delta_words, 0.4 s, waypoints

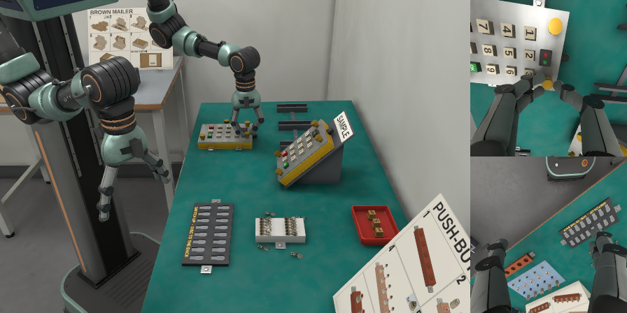R -219 477 628, 0 100 0, 61 0 80, 126, tips 0 -75 146, 12 74 147, -12 74 147. L 13 624 1134, 1 100 0, 100 -1 2, 12, tips 0 16 146, 12 -14 147, -12 -14 147. Base. Camera 679, -2 54 84, 100 4 0

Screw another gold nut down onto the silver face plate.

R right 1 tipaway 0 L left 1 up 1 away 2 ccw 52 open 6t500501500i500497500m500497500 B500500500
